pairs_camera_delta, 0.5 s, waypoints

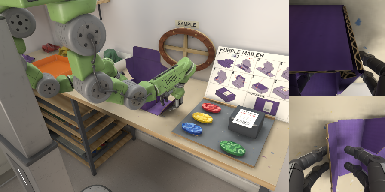R 129 46 1161, -22 68 69, -74 -58 34, 29, tips 19 -23 147, 18 23 147, -18 23 146, -18 -23 147. L -102 -41 1352, 39 46 80, -77 -31 55, 79, tips 18 48 147, 18 -47 145, -18 -48 147, -18 47 146. Base. Camera 682, -7 -85 -51

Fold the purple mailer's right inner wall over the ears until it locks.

R: position x=+0 y=+0 z=-2 grip=-1 thumb thumb_x=+0 thumb_y=+0 thumb_z=+0 index index_x=+0 index_y=+0 index_z=+0 middle middle_x=+0 middle_y=+0 middle_z=+0 ring ring_x=+0 ring_y=+0 ring_z=+0 | L: position x=-3 y=+12 z=+6 rotation rx=+0.9 ry=-1.1 rz=+1.6 grip=+4 thumb thumb_x=+0 thumb_y=+0 thumb_z=+0 index index_x=+0 index_y=-4 index_z=+4 middle middle_x=+0 middle_y=+0 middle_z=+0 ring ring_x=+0 ring_y=+1 ring_z=+0 | base forward=+0 left=+0 turn_left=+0.0
